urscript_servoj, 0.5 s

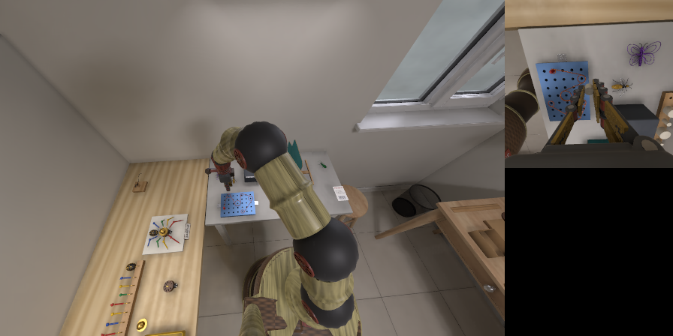R joints -36 26 31 86 0 36 120, 509 350 97, 0 0 -100, 99 12 0, 17. Torso joints 251. Base. Camera 49 199 951, 57 2 -82, 3 -100 0
servoj([-0.6310, 0.4571, 0.5487, 1.5063, -0.0036, 0.6221, 2.0872])
rq_move(222)
set_torso([0.251])
set_base([0.000, 0.000, 0.0000])

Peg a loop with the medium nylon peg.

servoj([-0.6543, 0.4796, 0.5868, 1.5218, 0.0080, 0.5509, 2.1009])
rq_move(235)
set_base([0.000, 0.000, -0.0001])
